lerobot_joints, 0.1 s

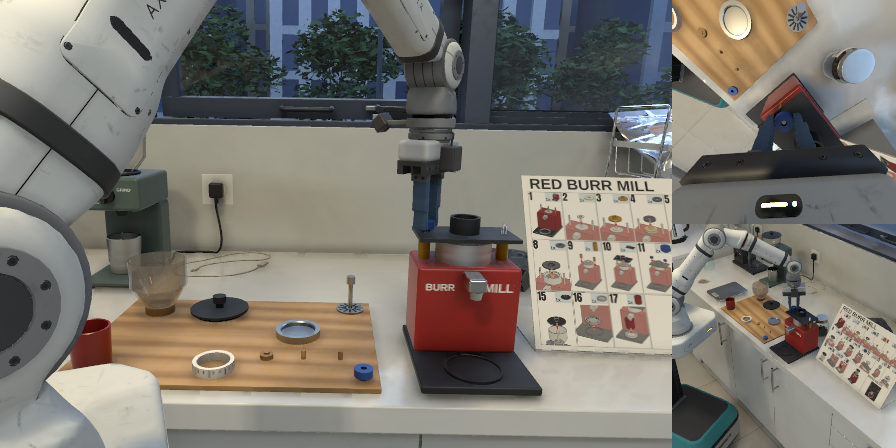R joints -31 33 86 0 60 -90, 568 306 1010, 1 0 -100, 85 52 1, 26. Torso joints 496. Base. Camera 154 -308 1158, 39 90 -21, 92 -39 2
{"j1.pos": -31.1, "j2.pos": 33.0, "j3.pos": 86.2, "j4.pos": -0.1, "j5.pos": 60.3, "j6.pos": -90.2, "grip.pos": 23, "t1.pos": 495.8, "forward.pos": 0.0, "left.pos": 0.0, "turn_left.pos": 0.0}

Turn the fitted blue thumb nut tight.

{"j1.pos": -30.9, "j2.pos": 33.0, "j3.pos": 86.2, "j4.pos": 0.2, "j5.pos": 60.3, "j6.pos": -62.5, "grip.pos": 14, "t1.pos": 495.8, "forward.pos": 0.1, "left.pos": 0.0, "turn_left.pos": 0.0}
